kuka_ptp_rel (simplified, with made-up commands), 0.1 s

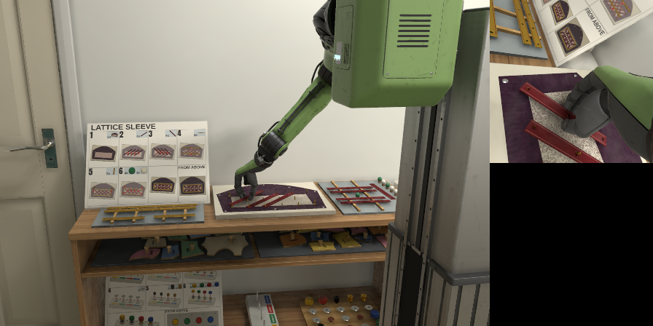R joints -46 60 85 -27 94, 219 -585 41, -3 -4 -100, 70 -72 0, 15, tips 15 31 124, 24 62 125, 7 61 126, -10 40 63. Torso joints 892. Base. Camera 424 784 548, -14 -95 -27, -99 14 0

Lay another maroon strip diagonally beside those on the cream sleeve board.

PTP_REL {A1 0.48, A2 -0.50, A3 -0.48, A4 0.24, A5 -0.65}
GRIP(0.0)
